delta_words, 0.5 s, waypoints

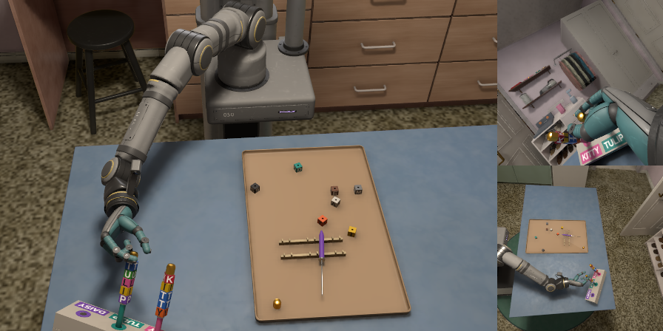R -191 844 611, 73 3 -68, -68 -11 -73, 8, tips 13 25 104, 13 54 105, 5 37 62. Base. Camera 1852, 0 71 70, 100 0 0

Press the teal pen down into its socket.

R left 8 down 4 tipnear 11 cw 11 tipleft 9 open 1t500499500i500500500m500500501 B500500500
